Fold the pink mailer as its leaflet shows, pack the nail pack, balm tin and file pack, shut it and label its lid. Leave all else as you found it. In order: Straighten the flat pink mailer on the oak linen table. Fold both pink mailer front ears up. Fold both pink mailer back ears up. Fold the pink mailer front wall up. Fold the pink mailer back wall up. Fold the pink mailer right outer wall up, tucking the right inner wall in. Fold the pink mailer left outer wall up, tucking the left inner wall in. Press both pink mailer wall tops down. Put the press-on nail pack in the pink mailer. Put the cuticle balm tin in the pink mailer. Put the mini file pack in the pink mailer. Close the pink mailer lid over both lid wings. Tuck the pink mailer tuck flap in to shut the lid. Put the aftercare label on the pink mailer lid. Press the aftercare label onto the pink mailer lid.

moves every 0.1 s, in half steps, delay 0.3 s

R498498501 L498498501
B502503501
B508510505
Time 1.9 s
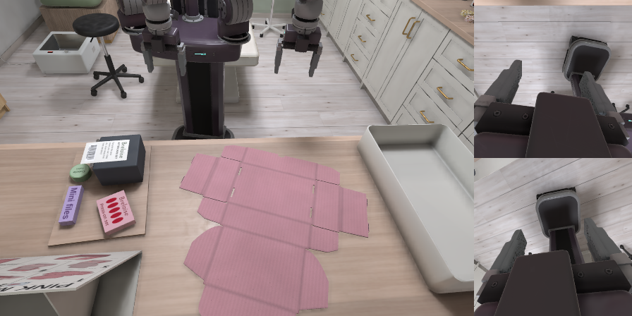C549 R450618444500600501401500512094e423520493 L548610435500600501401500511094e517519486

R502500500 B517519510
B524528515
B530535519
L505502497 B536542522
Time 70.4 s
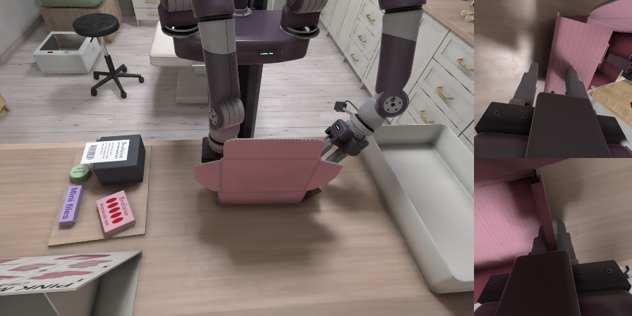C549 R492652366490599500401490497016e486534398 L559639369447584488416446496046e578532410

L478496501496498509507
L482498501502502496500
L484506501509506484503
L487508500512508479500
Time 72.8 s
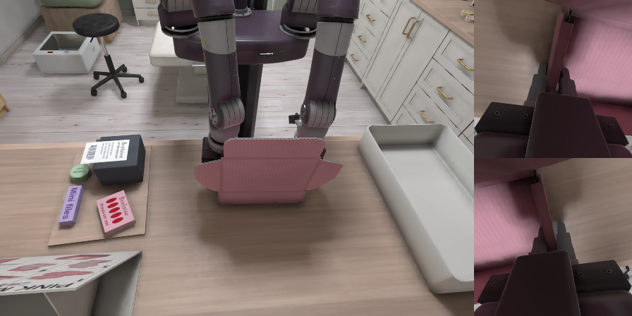C549 R492652366490599499401490497016e486534398 L548653369499600500400499496021e551534403

L502494501499498497490
L502496501499500497490
L502496501500500500492
L500494500500500500492
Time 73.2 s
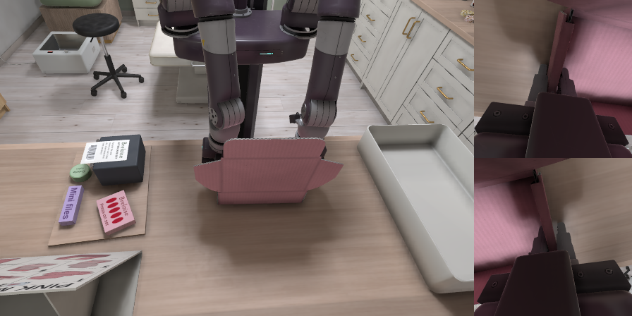C549 R492652366490600499401490497016e486534398 L549652369500600500400500496020e551534403

L500492500499500497496
L499498502501500494500
L499504502501500489500
L499508502500500485497
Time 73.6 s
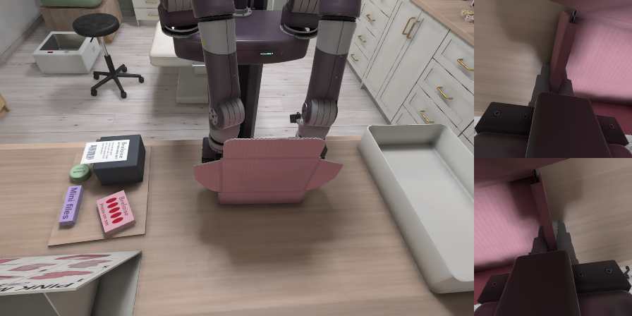C549 R492652366490599499401490497016e486534398 L549652369500600500400500496014e551534403

L499506502501500483500
L497506501501498487505
hold
L496506500500500496500
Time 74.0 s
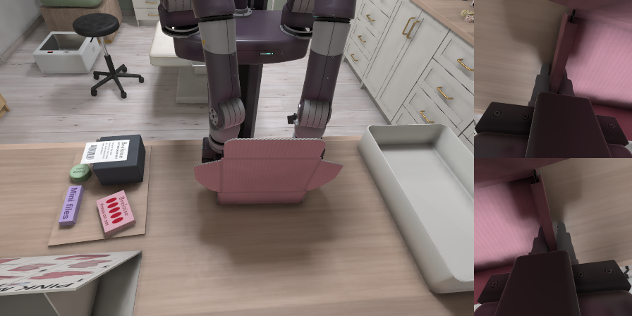C549 R492652366489599499401489497016e486534398 L550653369507600500400507496015e548535403

hold
hold
hold
R498504504500500504511 L495506502499500497511
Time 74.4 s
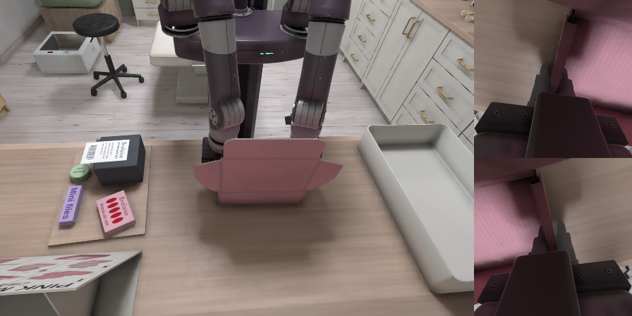C549 R492652366490599499401490497016e486535398 L550653368511599500401511496016e547535403

hold
hold
hold
hold
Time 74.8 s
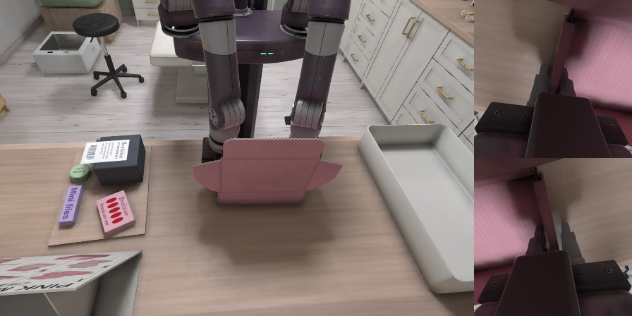C549 R492653366489599500401489497027e486535398 L549653368511599500401511496028e547535403

hold
hold
hold
hold
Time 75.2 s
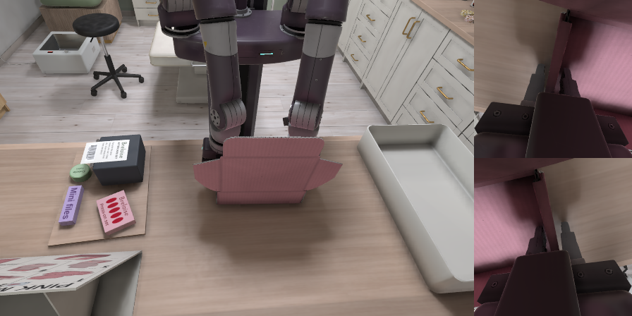C549 R492653366488599500401488497027e486535398 L549653368512599500401512496027e546536403

L501498503
R500496504 L500498504
L500498504
hold
hold
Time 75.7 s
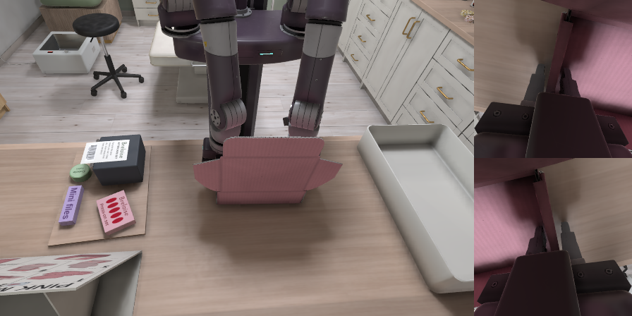C549 R492653366488599500401488497027e487535398 L549653369512599500401512496027e546536403

R498466499500500496500 L500464500501500503497
R499432497499500493500 L498430499499502506497
R502420501 L495418502500502504500
R503426503501498503493 L495426502501500498496
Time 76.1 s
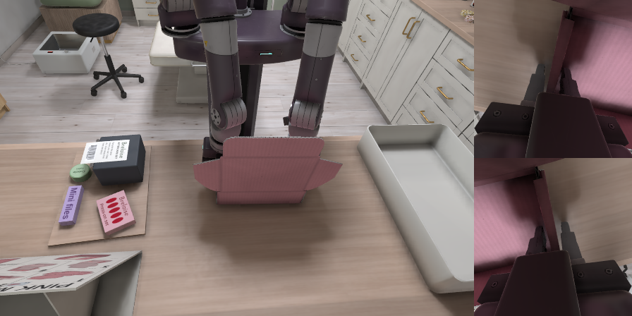C549 R492652366488599500401488497027e487535399 L549653369512599500401512496027e546535403

R505454502 L493454501502500496500
R509484500500500504500 L491484500502500496500
hold
R502500501 L497500501501500498500
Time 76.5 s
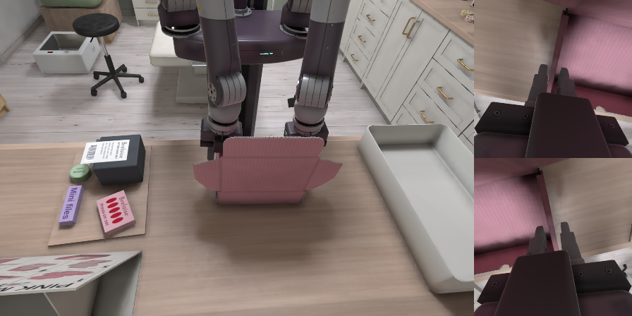C549 R493636366490599499401490496020e484523404 L549637369511599500401511496020e547524408

hold
R500498504500500500480 L498498504498500499480
L499498502
L499498502500500500500
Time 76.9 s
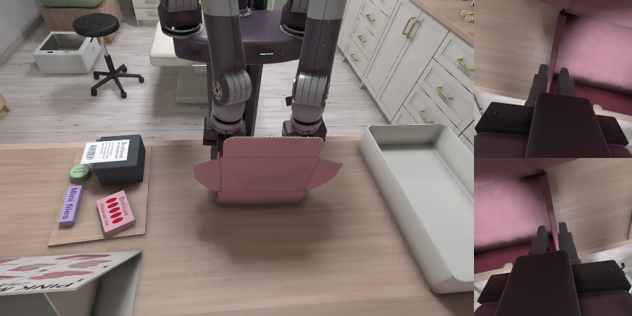C549 R494636366488599499401488497020e485522405 L548637368512599501401512496020e546523409

hold
R499504502 L499504502
R499514502 L499512502
R499518502 L501518503
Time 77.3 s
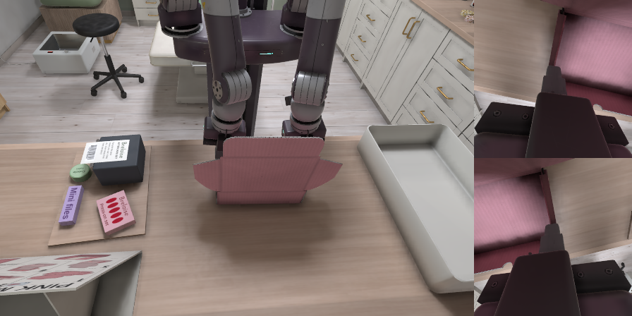C549 R494636366488599499401488496000e485522405 L547636369512599500401512496000e546523409

R499518502 L502518501
R499518502 L500518500
R499524502 L499524502
R499526502 L501524503
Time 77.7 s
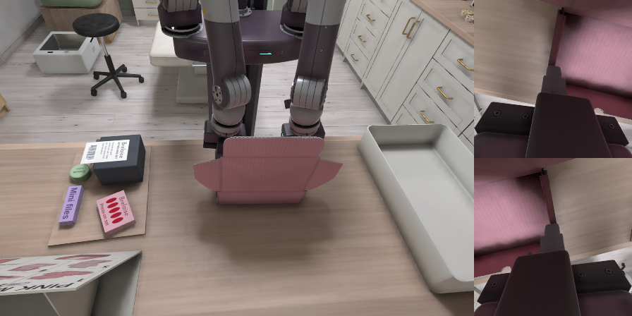C549 R494639366488599499401488497000e485524404 L547639369512599500401512496000e546525408

R497524501 L501522503
R497518501 L501516503
R497508501 L503508503
R497494501501500498500 L503494503503500503500
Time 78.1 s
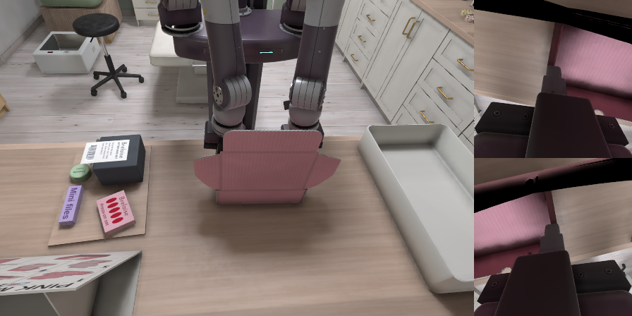C549 R494639366488599499401488497000e486526403 L547640368513599499401513496000e545526407

R497476501501500494500 L501476503501500507500
R498470504499500493500 L501470503499500506500
R499480506 L500480504498500504500
L500492504
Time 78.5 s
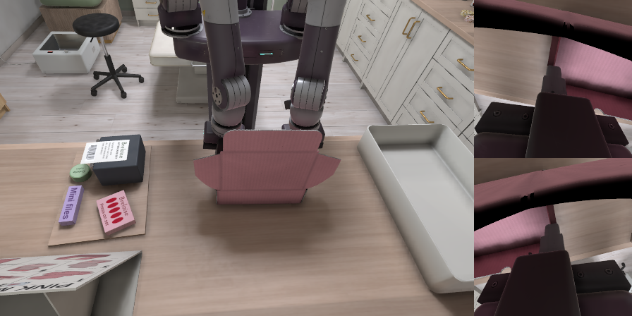C549 R494638366489599500401489497000e485525403 L547639368511599501401511497000e546525408

R500498500
hold
hold
R498482505500500491500 L501482503500500509500
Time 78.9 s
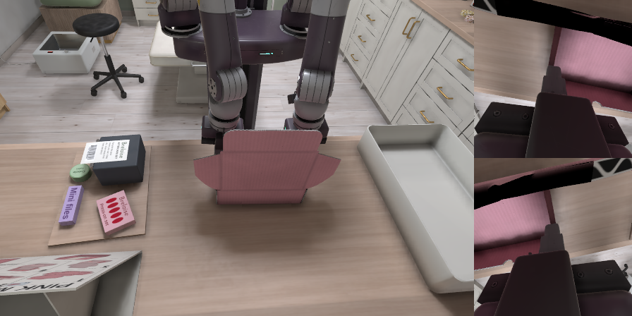C549 R493635366491600499400491497000e484521405 L548635369509600500400509496000e547522410

R490468507501500483500 L505468504494500517500
R462464500501500487500 L512464503469498514500
R433470492501498494540 L522466501447494506500
R423480487499492497540 L523470502446494502500
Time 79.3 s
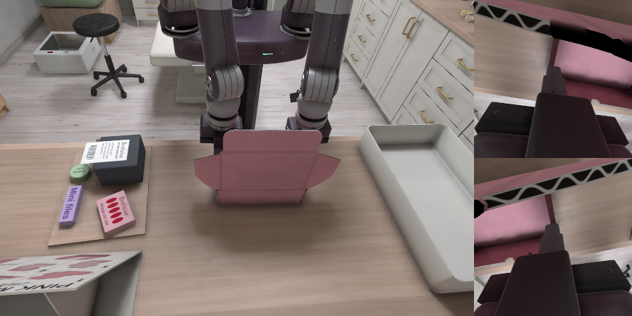C549 R493633366496600499400496497000e482520406 L548633368504600500400504496000e548521410

R422490484497488501540 L524474500453494501500
R421494479499486502540 L530478496454492499500
R410496472499482502534 L540476494446498497500
R394498462497478501500 L545474492437508498500
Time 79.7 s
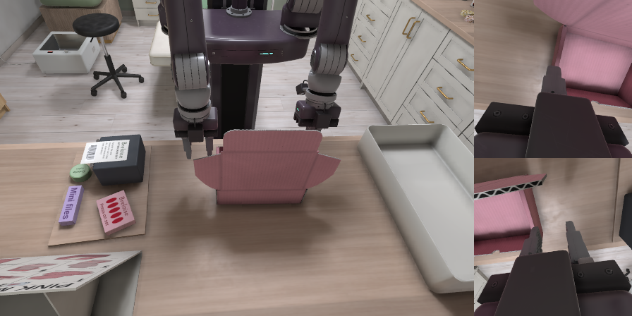C549 R480627364501600499400501493054e472515407 L552627369499594466400497493000e553511420

R389500454496478500500 L547474489437528502500
R390502447497478503500 L545476483444548503500
R393504440497478503500 L542478475462560500500
R399506436497478503500 L540482470483564499500
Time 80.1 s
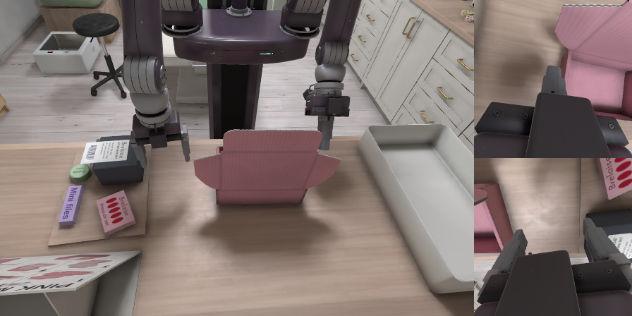C549 R459627357502600498402502478092e460516405 L560622366497572431400494498000e559512424

R416504439496478500500 L537486467493568497500
R436504449496478500500 L534488460496570494500
R463502470497486503500 L527492455496572494500
L522496453496572494500
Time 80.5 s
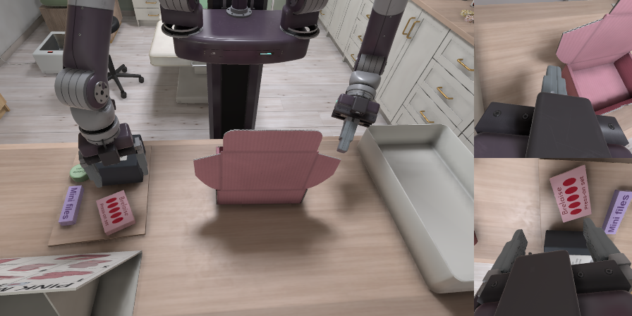C549 R437628344503600497407501462092e447525400 L568617360462555425410496543000e579519422

L514498451496572494500
L505500452496572494500
L497502463498566495500
L494500475497558497500
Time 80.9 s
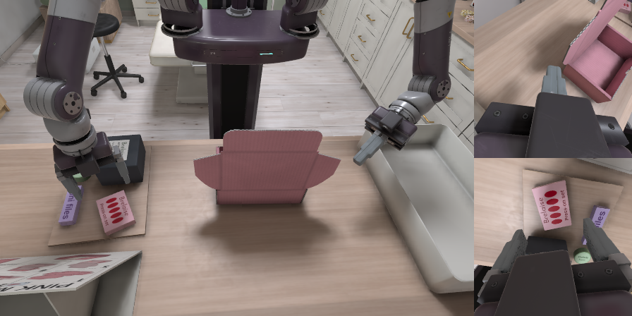C549 R430629339503600495411500454092e442531397 L573615350430555454445500583000e591528416

L493500486495546498500
L495500496496524498500
hold
R498498504
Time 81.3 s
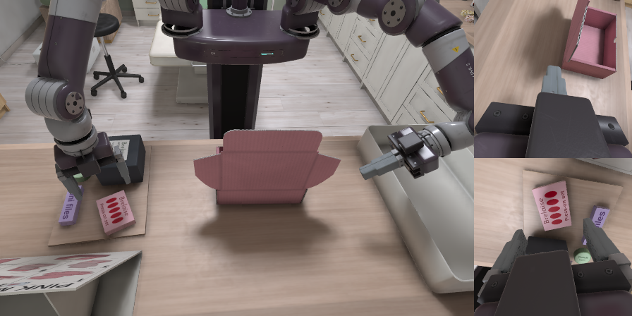C549 R430629339502600495411500454092e442531397 L574616342419557490490502599000e592551404

hold
hold
R501540494500496500500
R503578488500492500500
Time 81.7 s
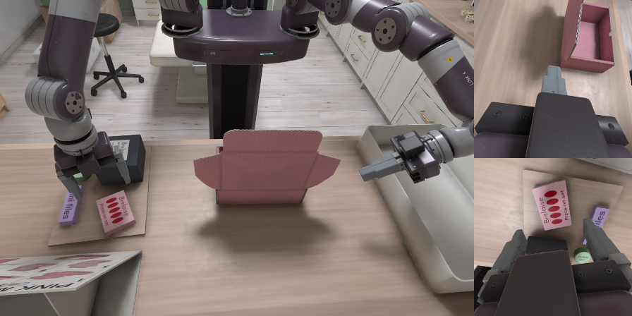C549 R430629339502600495411500455092e442531397 L573616342418558495496503600000e592559402

R502590490
R500582496
R500564500498498499500
R501546503
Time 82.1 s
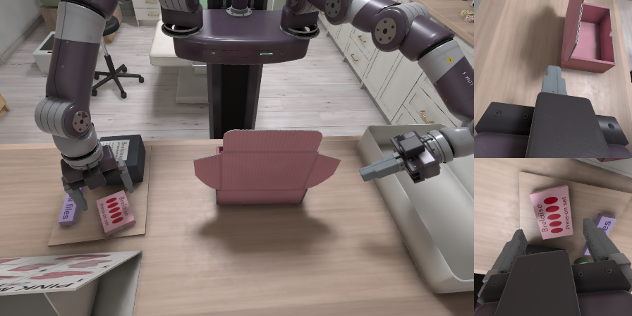C549 R430640337503600496413500452092e442538394 L573616341418557495496503600000e592559402

R501526503
R501512503
R499504502
hold
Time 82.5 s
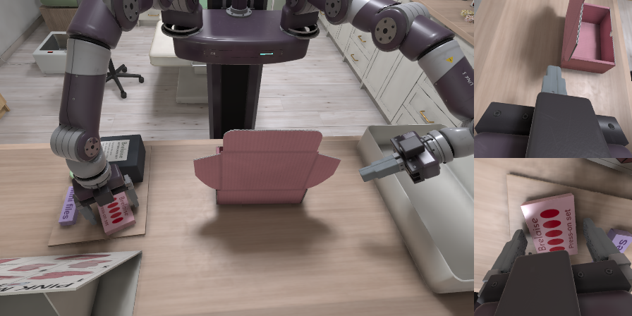C549 R430653337503600496413501451092e441549391 L573616341418557495496503600000e592559402

hold
R499498502500500500468
hold
hold
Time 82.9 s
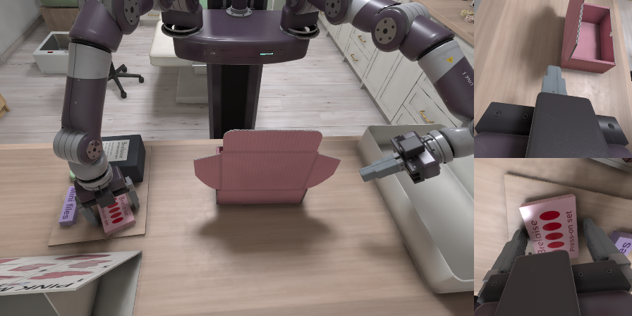C549 R430654337503600495413500451092e441551391 L573616341418557495496503600000e592559402

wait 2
R501496503
R501492503
R499476502
R499456502
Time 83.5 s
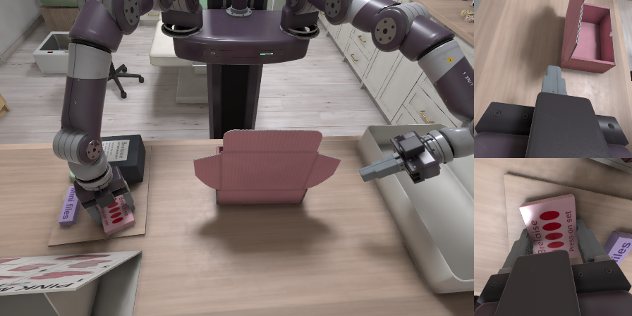C549 R430654336503600495413500451068e441551391 L573616341418557495496503600000e592559402

R499430502
R501412503
R501408503
R500418504
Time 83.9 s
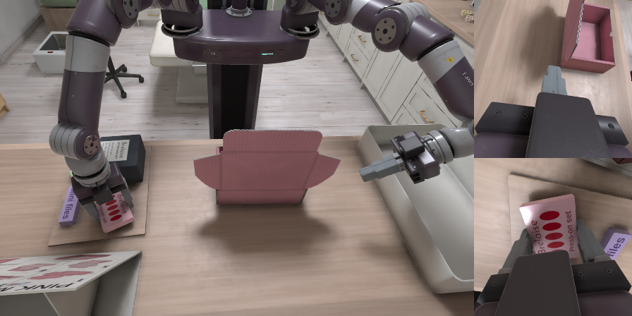C549 R430649336503600495413500451068e441547392 L573616341418557495496503600000e592559402

R498450504
R499482502
hold
R499498502
